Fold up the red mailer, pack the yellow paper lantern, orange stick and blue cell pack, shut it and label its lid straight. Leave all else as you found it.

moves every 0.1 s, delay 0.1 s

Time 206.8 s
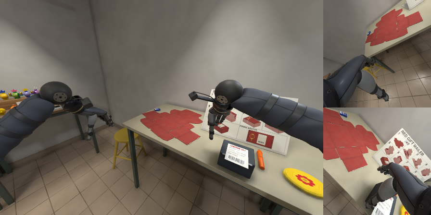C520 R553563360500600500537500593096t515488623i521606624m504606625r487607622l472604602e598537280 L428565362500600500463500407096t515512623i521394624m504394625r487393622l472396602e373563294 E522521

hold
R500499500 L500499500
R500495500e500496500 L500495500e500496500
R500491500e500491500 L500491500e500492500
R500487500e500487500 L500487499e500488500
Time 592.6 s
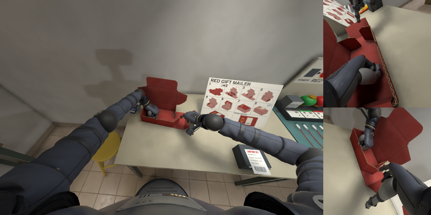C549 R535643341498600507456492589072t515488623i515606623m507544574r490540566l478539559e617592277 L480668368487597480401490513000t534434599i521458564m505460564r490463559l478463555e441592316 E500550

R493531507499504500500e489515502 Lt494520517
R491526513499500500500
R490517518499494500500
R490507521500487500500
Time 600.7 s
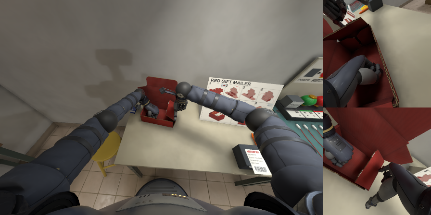C549 R519635358491593464522537590071t515488623i516604624m507544574r490540566l478539559e588583311 L481668368487597480401490513000t535435599i521458564m505460564r490463559l478463555e441591316 E500550

R489497508496500501500
R493499506i501505498
hold
hold
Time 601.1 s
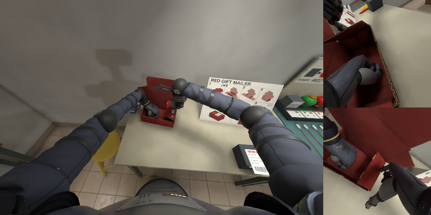C549 R516633359491592461522540589071t515488623i516604624m507544574r490540566l478539559e584582313 L481668368487597480401490513000t535435599i521458564m505460564r490463559l478463555e441591316 E500550

R500503504
R499503504i500505498
R495504506497500501500
R491507508495499501500 Lt494518517
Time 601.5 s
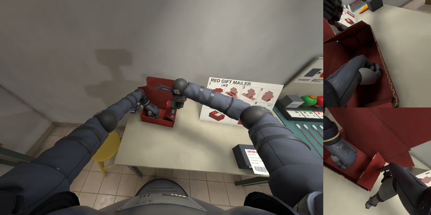C549 R516633359490591461522540589072t515488623i516605624m507544574r490540566l478539559e584582314 L480668368487597480401490513000t535435599i521458564m505460564r490463559l478463555e441591316 E500550

R490511508494497497500i500505498
R490515508493496492500
R490519507494494489500
R491522506496493488500
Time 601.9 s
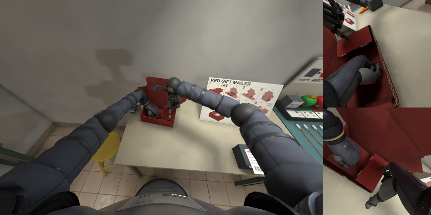C549 R512637361499588453521546586073t515488623i515607623m507544574r490540566l478539559e575582317 L480668368487597480401490513000t535434599i521458564m505460564r490463559l478463555e441592316 E500550

R492524504498493487500i501502499
R494524503500494487500i501501499
R500519502499495490500
R507513502496497494500i500502499 Lt495518517
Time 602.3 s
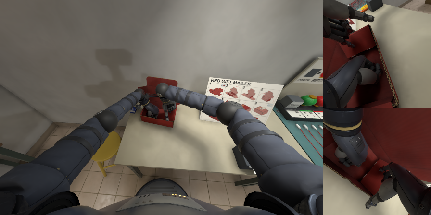C549 R509645361520586453521543588072t515488623i516606623m507544574r490540566l478539559e563583319 L481668368487597480401490513000t535434599i521458564m505460564r490463559l478463555e441592316 E500550

R510508502495499498500
R509505502496501502500
R508501502498504506500i499504498
R507499502500506510500e524500496
